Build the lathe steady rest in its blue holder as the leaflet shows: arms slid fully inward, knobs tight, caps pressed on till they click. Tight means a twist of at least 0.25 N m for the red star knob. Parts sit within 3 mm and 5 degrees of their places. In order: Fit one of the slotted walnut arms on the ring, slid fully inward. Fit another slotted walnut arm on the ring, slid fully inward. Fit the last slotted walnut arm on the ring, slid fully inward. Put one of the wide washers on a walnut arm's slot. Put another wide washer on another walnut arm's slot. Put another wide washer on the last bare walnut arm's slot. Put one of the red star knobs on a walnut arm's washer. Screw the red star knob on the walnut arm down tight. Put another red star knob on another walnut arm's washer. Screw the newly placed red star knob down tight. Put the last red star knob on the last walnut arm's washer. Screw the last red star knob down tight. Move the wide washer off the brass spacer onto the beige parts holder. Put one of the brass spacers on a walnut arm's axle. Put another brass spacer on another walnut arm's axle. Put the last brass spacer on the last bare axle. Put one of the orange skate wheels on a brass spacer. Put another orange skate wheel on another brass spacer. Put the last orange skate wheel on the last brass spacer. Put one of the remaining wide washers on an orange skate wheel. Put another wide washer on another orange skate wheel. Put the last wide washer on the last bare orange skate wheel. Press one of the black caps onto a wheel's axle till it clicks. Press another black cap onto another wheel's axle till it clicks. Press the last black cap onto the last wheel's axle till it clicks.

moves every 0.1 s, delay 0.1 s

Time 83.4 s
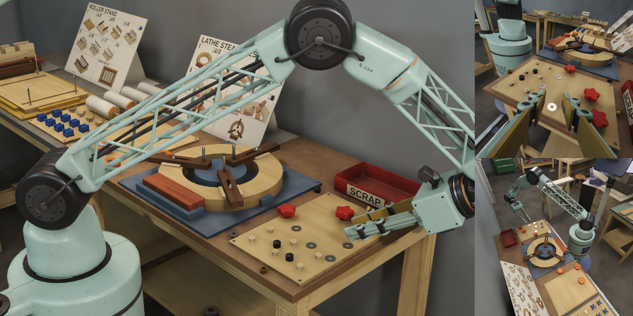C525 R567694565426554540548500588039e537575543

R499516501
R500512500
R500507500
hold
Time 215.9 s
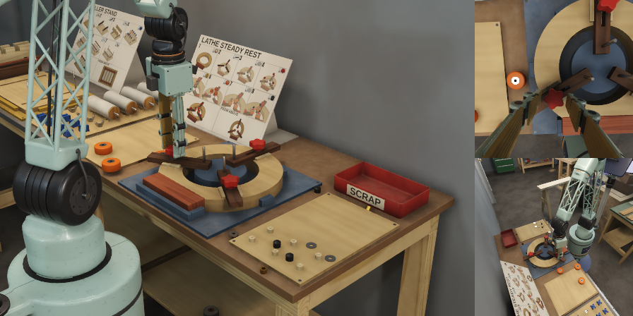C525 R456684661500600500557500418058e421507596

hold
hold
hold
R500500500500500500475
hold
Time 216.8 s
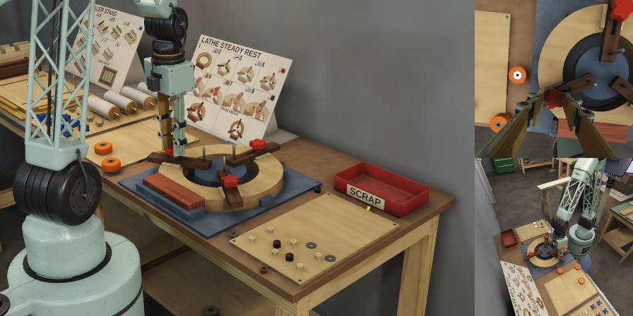C525 R456684661500600500564500423043e421507596

R500500500500508500500
R501500500500525500500
R501500500500537500500
R501500500500540500500
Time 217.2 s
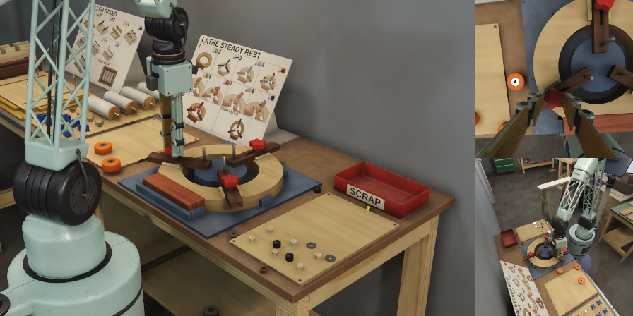C525 R456684661500600500536500407043e421507596

R501500500500540500500
R501500500500540500500
R501500500500540500500
R501500500500540500500
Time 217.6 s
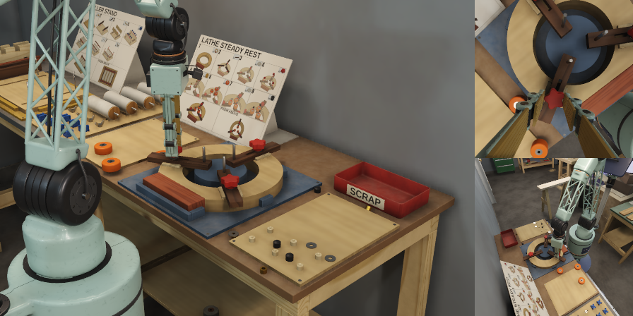C525 R456684661500600500483500402043e422507596

R501500500500541500500
R501500500500541500500
R501500500500540500500
R501500500500540500500
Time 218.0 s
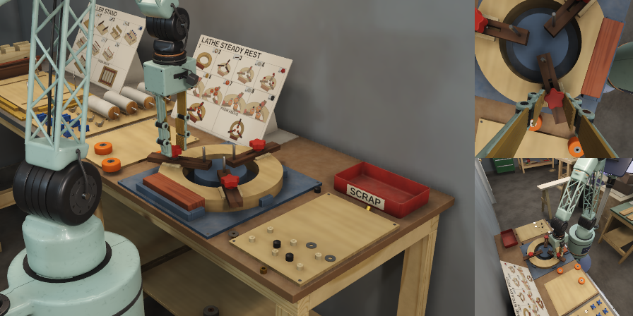C525 R456684661500600500428500431043e422507596

R501500500500540500500
R500500500500540500500
R500500500500540500500
R500500500500540500500
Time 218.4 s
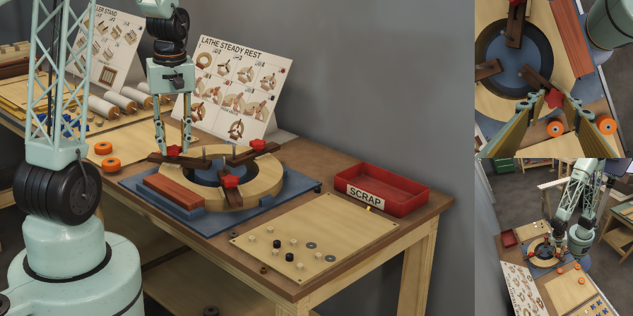C525 R456684661500600500401500485043e422507596

R501500500500541500500
R500500500500540500500
R500500500500540500500
R500500500500540500500
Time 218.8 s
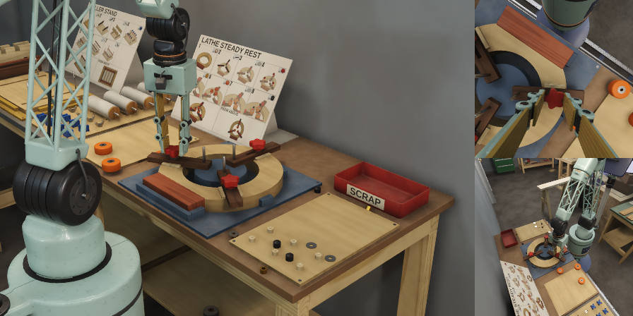C525 R456684660500600500411500545043e422507596

R500500500500541500500
R500500500500540500500
R500500500500540500500
R500500500500540500500
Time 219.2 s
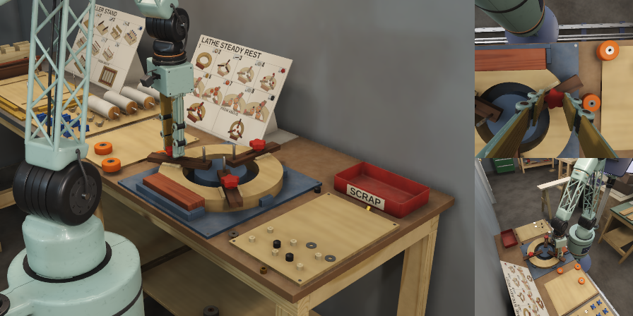C525 R456684660500600500454500589043e422507596

R500500500500541500500
R500500500500541500500
R500500500500540500500
R500500500500540500500
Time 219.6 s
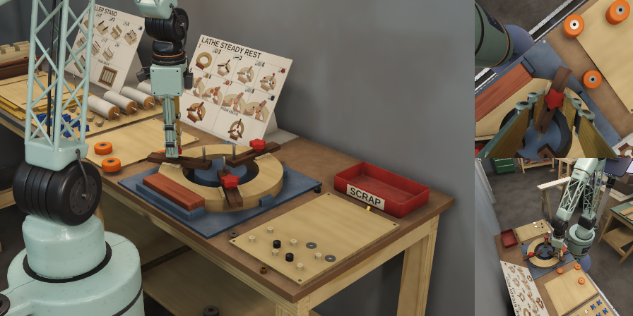C525 R456684660500600500522500598043e421507595

R500500500500541500500
R500500500500540500500
R500500500500540500500
R500500500500540500500
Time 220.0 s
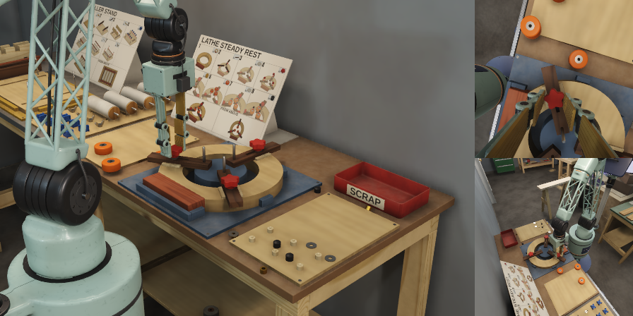C525 R456684660500600500575500567043e421507596

R500500500500540500500
R500500500500541500500
R500500500500541500500
R500500500500540500500
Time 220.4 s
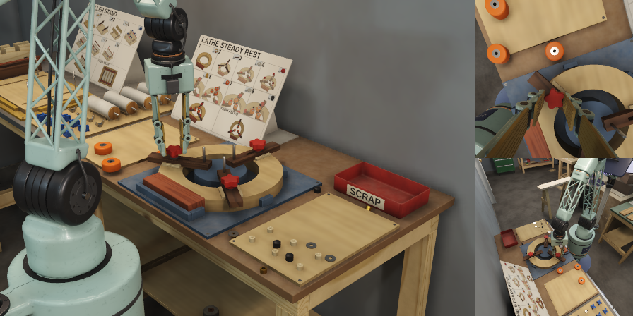C525 R456684660500600500598500518043e421507596

R500500500500537500515
R500500500500523500500
R500500500500508500500
hold
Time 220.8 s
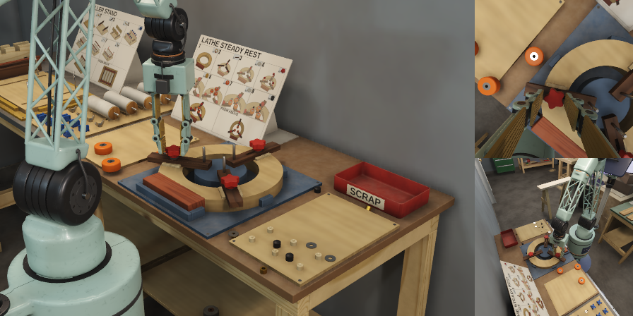C525 R456684660500600500597500474058e421507596

R500500500500497500500
R500500500500482500500
R500500500500467500500
R500500500500460500500
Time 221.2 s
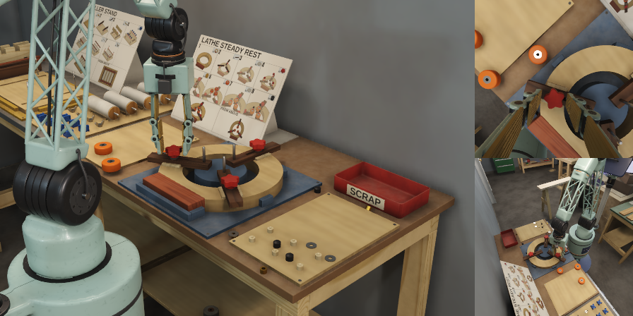C525 R456684660500600500600500492058e421507596

R500500500500459500500
R501500500500459500500
R501500500500459500500
R500500500500460500500
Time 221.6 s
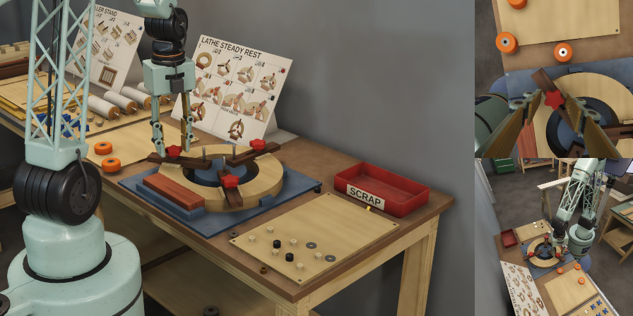C525 R456684661500600500581500559058e421507596

R500500500500460500500
R500500500500459500500
R500500500500460500500
R500500499500460500500
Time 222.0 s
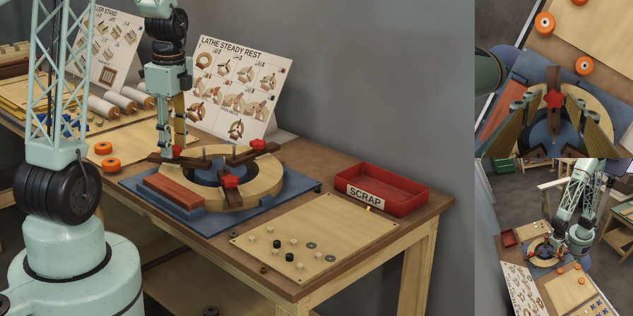C525 R456684661500600500531500595058e421507596

R500500499500461500500
R500500500500461500500
R500500500500461500500
R501500500500461500500
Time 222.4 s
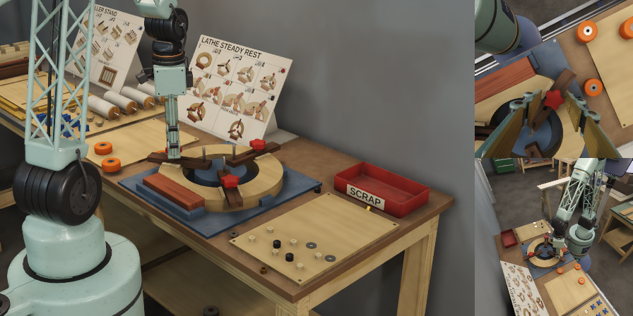C525 R456684660500600500471500596058e421507596

R501500500500461500500
R500500500499461500500
R500500500499462500500
R500500500500461500500
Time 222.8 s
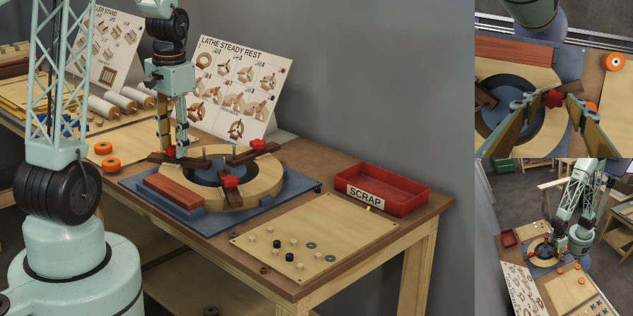C525 R456684660500600500422500563058e422507596

R500500500500461500500
R500500500500461500500
R500500500500461500500
R500500500500461500500
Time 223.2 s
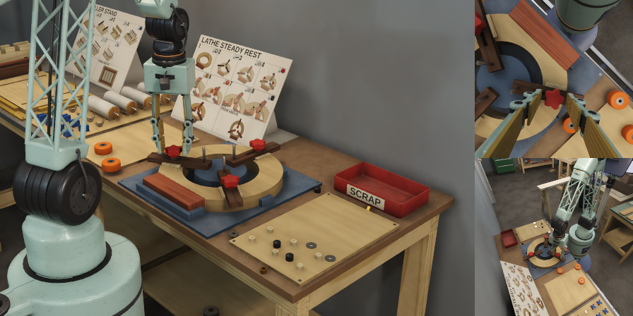C525 R456684660500600500400500507058e422507596

R500500500500461500500
R501500500500461500500
R501500500500462500500
R500500500500461500500
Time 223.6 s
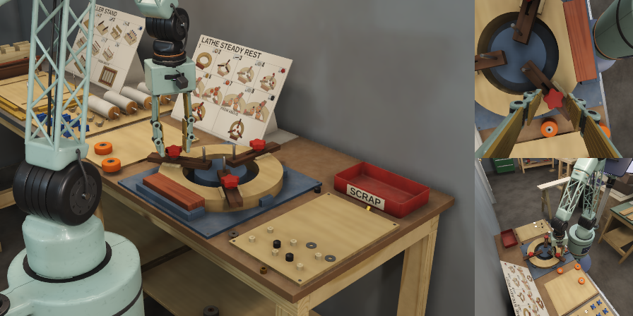C525 R456684660500600500413500450058e422507596

R500500500500460500500
R500500500500460500500
R500500500500460500500
R500500500500460500500
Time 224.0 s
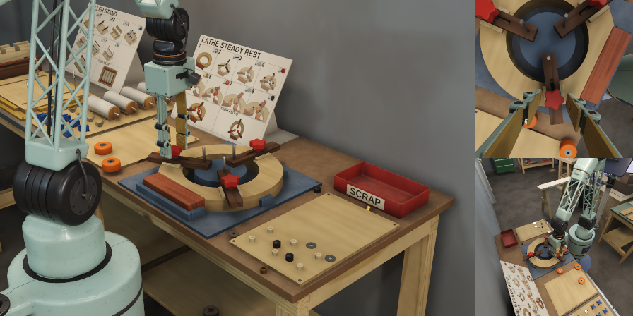C525 R456684660500600500452500412058e422507596

R500500499500460500500
R500500500500460500500
R500500500500460500500
R501500500500459500500
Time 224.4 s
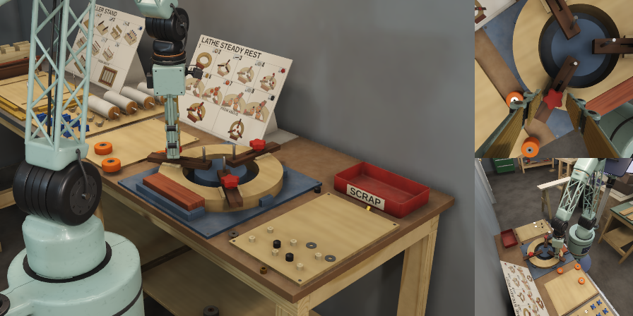C525 R456684660500600500519500402058e422507596

R501500500500459500500
R500500500500463500500
R500500500500477500500
hold
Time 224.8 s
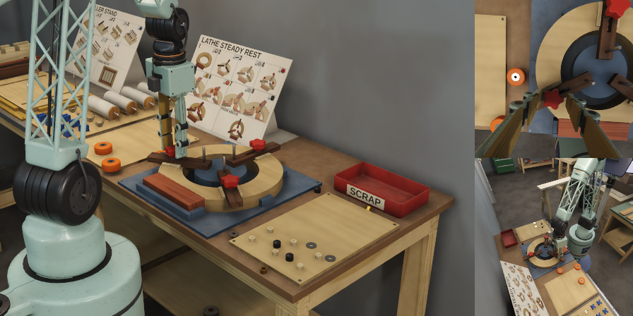C525 R456684660500600500565500424058e422507596

hold
hold
R500500500500500500475
hold
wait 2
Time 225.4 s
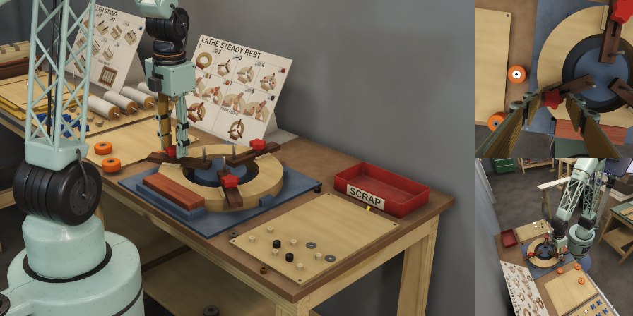C525 R456684660500600500566500425058e422507596

hold
hold
hold
hold
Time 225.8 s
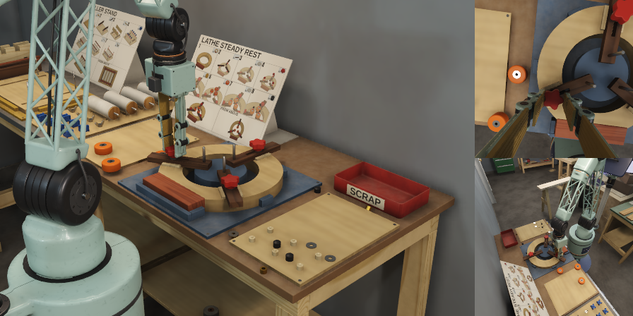C525 R456684660500600500566500425043e422507596

R500501500500509500500
R499501499500525500500
R499501499500536500500
R499501500500539500500
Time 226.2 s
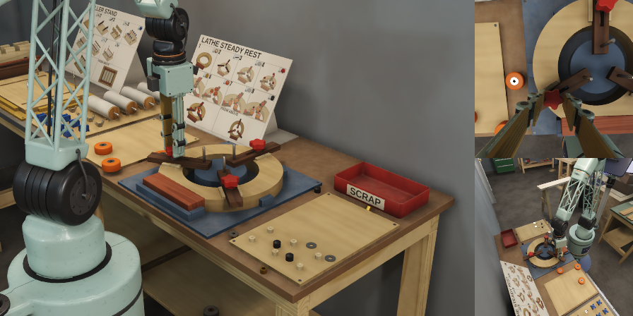C525 R456684660501600500539500408043e421507596

R499501500500540501500
R499501500500540501500
R499501500500540500500
R499501501500539500500
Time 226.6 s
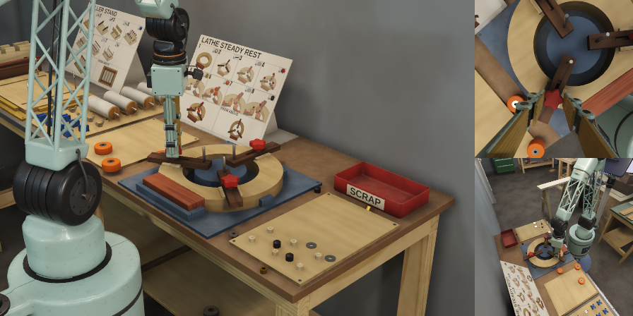C525 R456684660500600500479500402043e421507596

R499501501501539500500
R499500501501539501500
R499500501501540500500
R499500502501540500500
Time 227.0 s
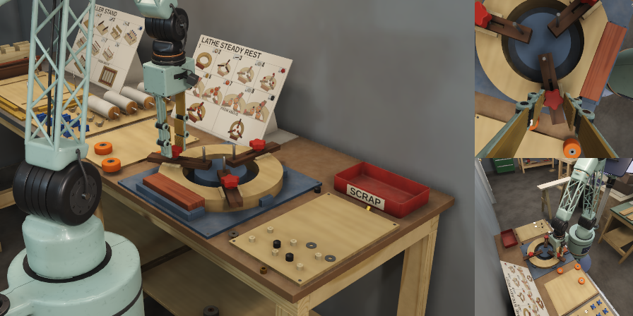C525 R456684660500600500433500426043e422507596

R499501502501540500500
R500500502501539500500
R500500502501539500500
R500500502501540500500
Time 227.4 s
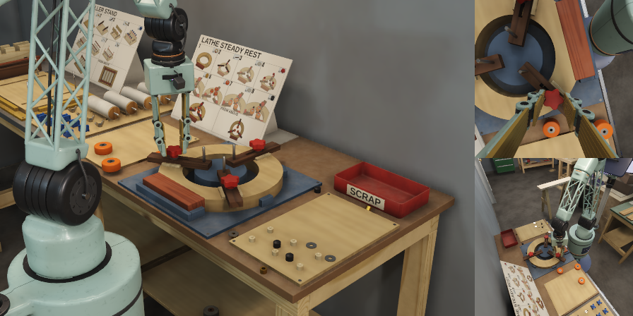C525 R456684660500600500403500477043e421507596

R501501502501539500500
R501501502501539500500
R501501502501540500500
R501500502501540500500
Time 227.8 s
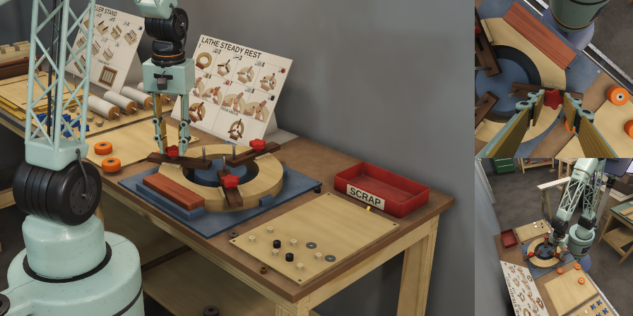C525 R456684660500600500407500536043e422507596

R502500502500540500500
R502500502500541500500
R502500502501541499500
R502500502501541499500
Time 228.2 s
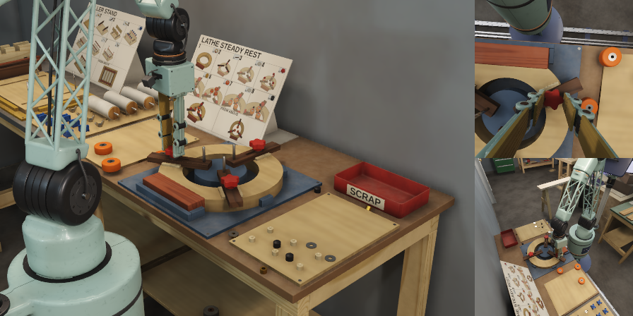C525 R456684661499600499445500584043e422507597

R502500501500541499500
R502500501500541500500
R502500501500541499500
R502500500500541499500
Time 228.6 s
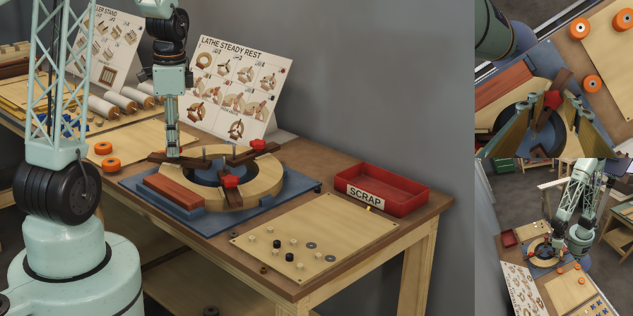C525 R456685661499600500504500600043e422507596

R502500500500541499500
R502500500500541500500
R502500499500541500500
R502500499500541500500
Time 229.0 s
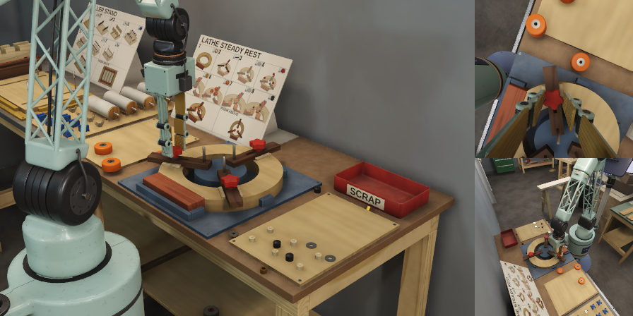C525 R456685661500600500562500578043e422507597

R502500499500541499500
R501500499500541499500
R501500499500541499500
R501500499500541499500
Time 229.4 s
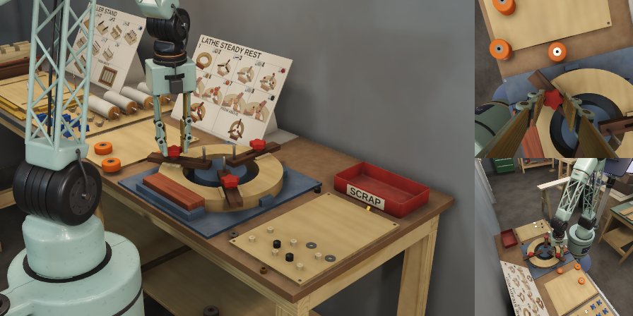C525 R456685661500600500596500527043e422507596

R501500498500540500500
R501500499499532500515
R500500499499517500500
hold
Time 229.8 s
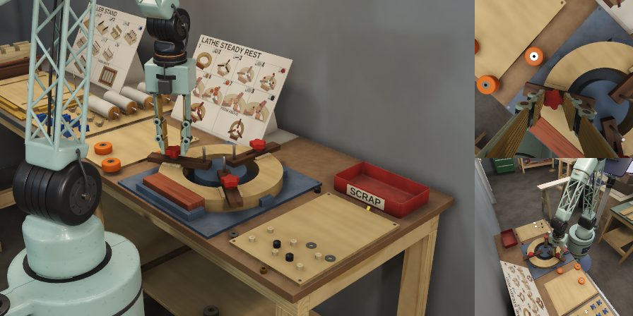C525 R456685661499600500597500475043e422507596

hold
hold
hold
R500500500500492499500
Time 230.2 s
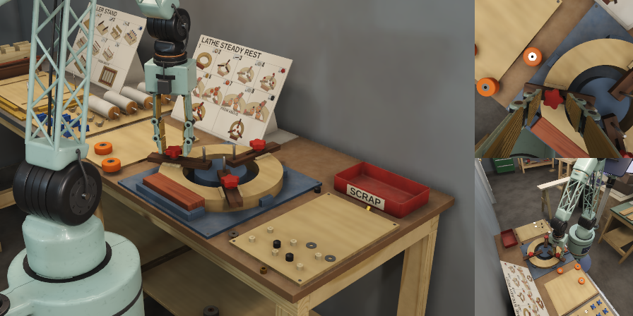C525 R456685660500600500596500474058e422507596

R500500500500476500500
R500500500500463500500
R501501500500459500500
R499500500500459500500
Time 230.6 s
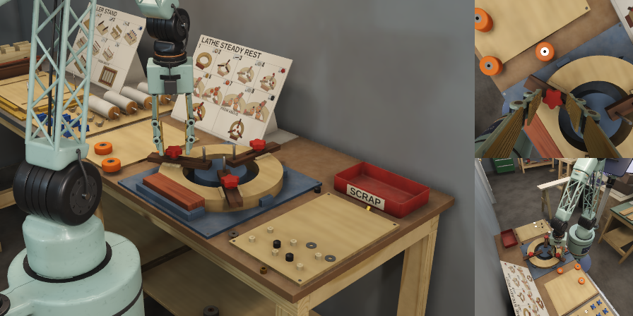C525 R456685660500600500598500522058e422507596

R500500500500460500500
R500500500500460500500
R500500500500460500500
R500500500500460500500
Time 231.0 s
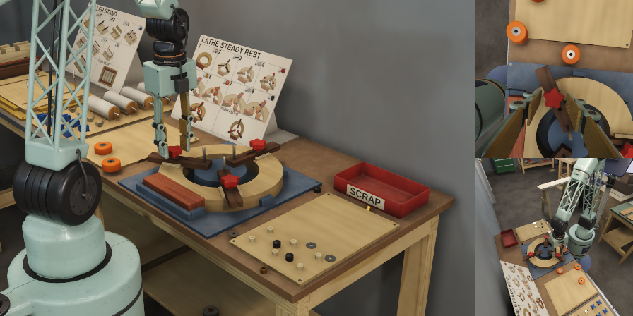C525 R456685660500600500567500575058e422507596

R500500500500460500500
R500500500500459500500
R499500500500460500500
R500500500500460500500
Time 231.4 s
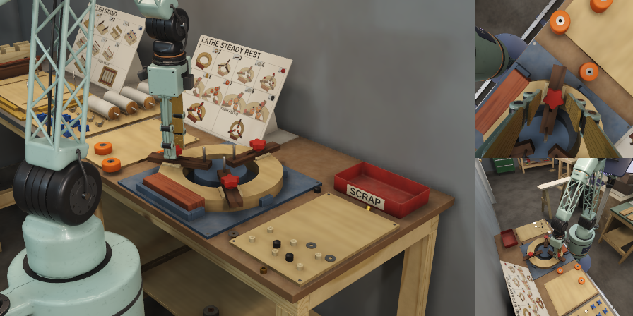C525 R456685660500600500510500599058e422507596

R500500501500460500500
R500500500500459500500
R500500500500459500500
R500500500500460500500
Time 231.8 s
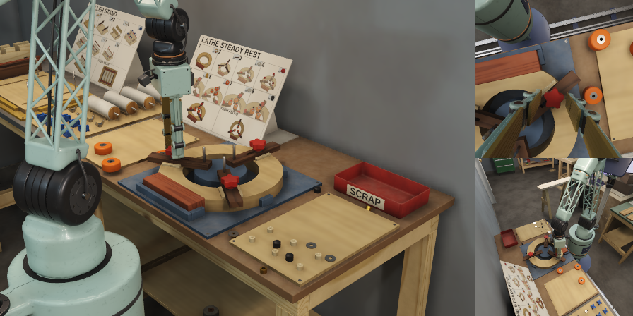C525 R456685661500600500450500586058e422507596

R500500500500460500500
R500500500500460500500
R500500500499460500500
R499500500499459500500
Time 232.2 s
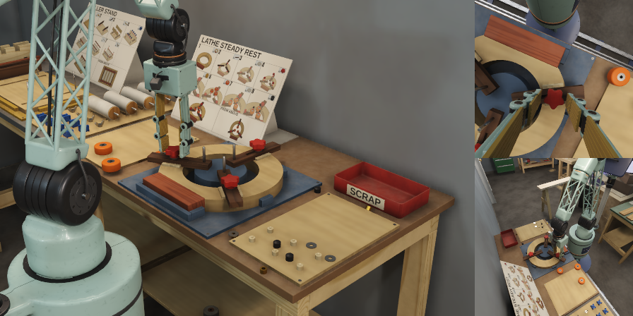C525 R456685661500600500409500542058e422507596

R499500501500459500500
R500500500501460500500
R500500500500460500500
R500500500500460500500
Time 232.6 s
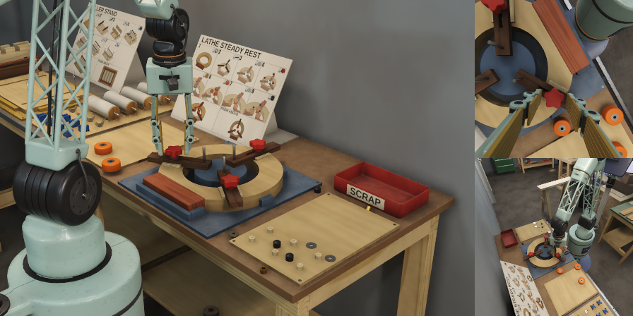C525 R456685661500600500402500480058e422507596

R500500501500459500500
R500500500500459500500
R500500500500460500500
R500500500500460500500
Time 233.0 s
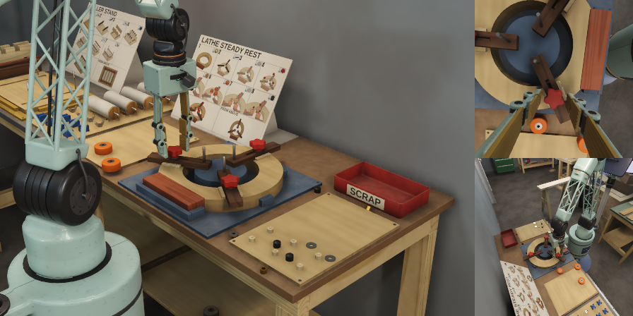C525 R456685661500600500427500432058e422507597

R500500500500459500500
R500500500500460500500
R500500500500460500500
R500500500500460500500
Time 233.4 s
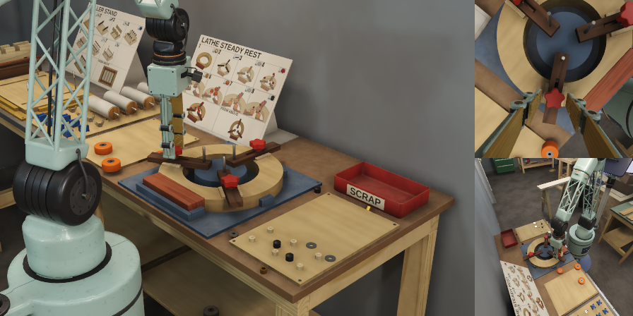C525 R456685661500600500480500402058e422507597

R500500500500460500500
R500500500500460500500
R500500500500459500500
R500500500500462500500
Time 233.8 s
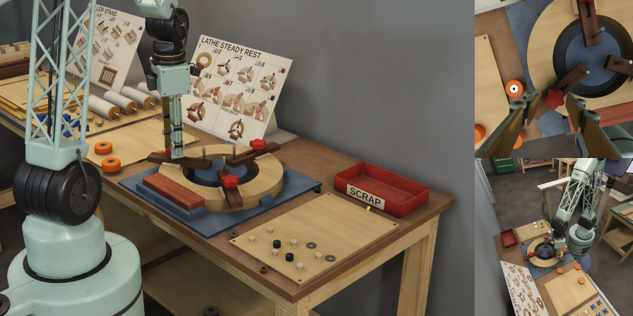C525 R456685661500600500541500409058e422507597

R500500500500477500500
R500500500500493500500
hold
hold
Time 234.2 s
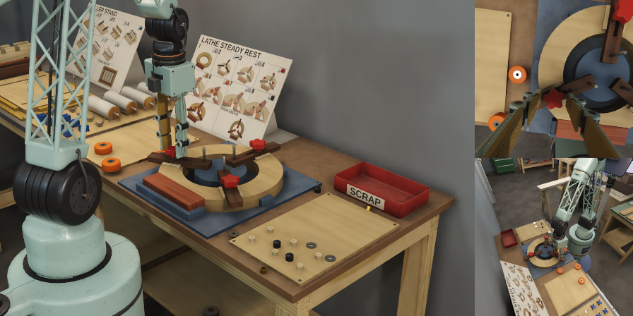C525 R456685661500600500566500425058e422507597

R500500500500500500475
hold
hold
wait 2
R500500500
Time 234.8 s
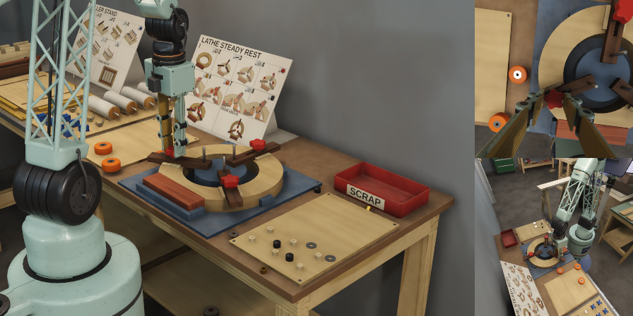C525 R456685661500600500566500425044e422507597

R500500500500510500500
R500500500500526500500
R500500500500537500500
R500500500500541500500
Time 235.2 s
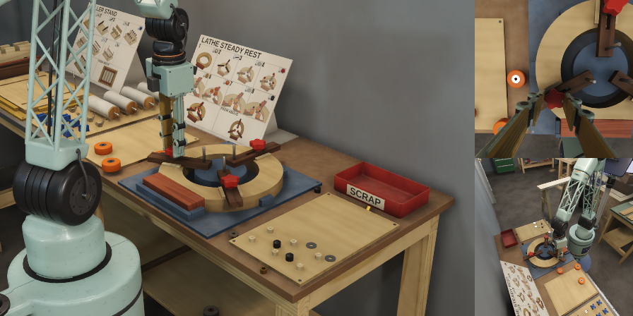C525 R456685661500600500551500414043e422507597

R500500500500541500500
R500500500500540500500
R500500500500540500500
R500500501500541500500
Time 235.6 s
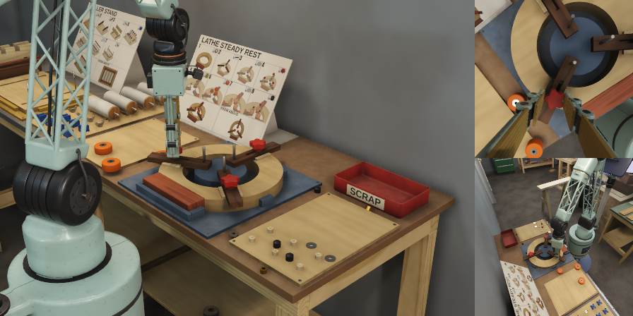C525 R456685661500600500483500401043e422507597

R500500501500541500500
R500500501500540500500
R500500501500540500500
R500500501500541500500
